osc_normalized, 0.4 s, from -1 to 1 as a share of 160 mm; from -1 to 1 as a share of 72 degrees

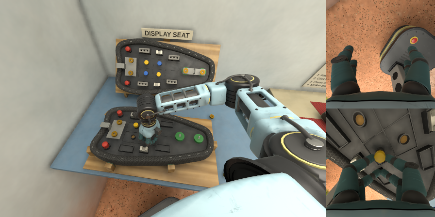R 397 -126 897, 0 0 -100, 39 -92 0, 17, tips 19 -18 130, 19 16 130, -19 6 127, -19 -6 127. L 64 318 485, 0 0 -100, 48 -88 0, 112, tips 19 66 131, 19 -66 131, -19 -66 131, -19 66 131. Base. Head -29 50. Camera 119 -37 1453, 56 -31 -77, -48 -88 0

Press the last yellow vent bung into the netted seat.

[-0.003, -0.001, -0.052, 0.000, 0.000, 0.000, 0.96, 0.000, 0.034, -0.017, 0.000, -0.050, -0.031, 0.000, -0.046, -0.025, 0.000, 0.046, -0.025, 0.000, 0.000, 0.000, 0.000, 0.000, 0.000, -1.00, 0.000, 0.000, 0.000, 0.000, 0.000, 0.000, 0.000, 0.000, 0.000, 0.000, 0.000, 0.000, 0.000, 0.000, 0.000, 0.000, 0.000]
